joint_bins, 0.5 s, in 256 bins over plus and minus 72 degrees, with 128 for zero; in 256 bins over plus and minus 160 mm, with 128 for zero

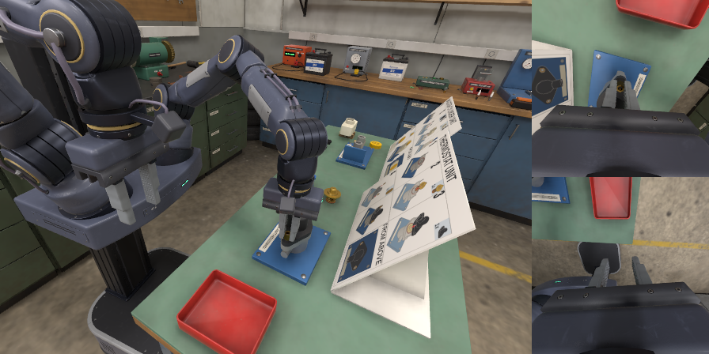R joints 5 2 8 105 -21 75 9, 372 -272 243, 0 0 -100, 0 -100 0, 40. L joints -24 68 16 52 -33 76 -44, 565 -89 96, 0 0 -100, -100 -3 0, 12. Torso joints 530. Camera 642 -484 493, -28 80 -54, 93 36 6

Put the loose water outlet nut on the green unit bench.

128 128 128 128 128 128 128 94 120 127 109 128 145 125 224 0 128
